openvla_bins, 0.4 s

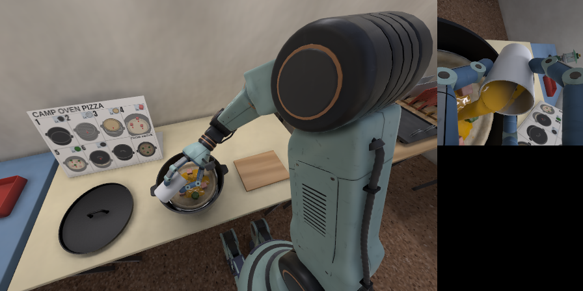R -139 119 464, -63 77 -9, -77 -63 -10, 51, tips 0 -32 146, 29 17 146, -30 17 146. Base. Camera 619, 0 -61 -79

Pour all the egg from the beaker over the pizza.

130 125 127 107 111 141 65 128 128 128 128 128 128 128 128 128 128 128 128
